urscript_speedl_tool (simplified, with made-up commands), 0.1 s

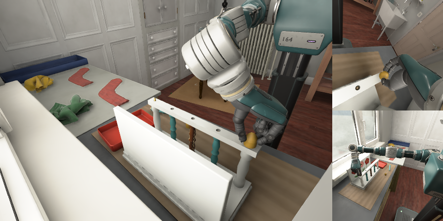R 175 271 292, 2 100 0, 100 -2 -6, 19, tips 17 29 124, 25 65 126, 6 62 125, -10 42 56, -22 42 50. Base. Camera 484, -3 55 84, 100 5 0

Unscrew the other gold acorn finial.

speedl(in_tool([0.006, -0.004, 0.001, 0.00, 0.00, 0.00]), a=5)
rq_move(199)
set_thumb([0.000, -0.012, 0.001])
set_index([0.005, 0.010, 0.001])
set_middle([0.000, 0.000, 0.000])
set_ring([0.000, 0.000, 0.000])
set_little([0.000, 0.000, 0.000])
set_base([0.000, 0.000, 0.00])
